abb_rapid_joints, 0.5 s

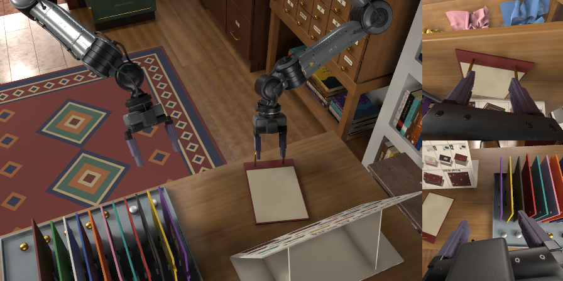R joints 39 56 -66 111 -28 -35 75, 528 -188 232, 61 30 -73, 49 -87 6, 94. L joints 20 38 -78 102 6 -65 78, 386 132 57, 50 3 -87, -6 100 0, 65. Torso joints 641. Base. Camera 1271 -58 1081, -68 1 -73, 3 100 -2
T_ROB_R: MoveAbsJ [39.1,56.4,-66.1,111.2,-27.6,-35.5,75.1], vmax, fine, tool0;
T_ROB_R: g_MoveTo 94.0;
T_ROB_L: MoveAbsJ [20.0,37.7,-78.0,102.2,6.1,-65.1,78.0], vmax, fine, tool0;
T_ROB_L: g_MoveTo 65.4;
Set_torso [641.1];
Set_base [0.0,0.0,0.0];

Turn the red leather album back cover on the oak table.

T_ROB_L: MoveAbsJ [21.6,25.6,-79.8,94.2,18.4,-79.6,84.9], vmax, fine, tool0;
T_ROB_L: g_MoveTo 69.2;
Set_base [0.0,0.1,0.0];
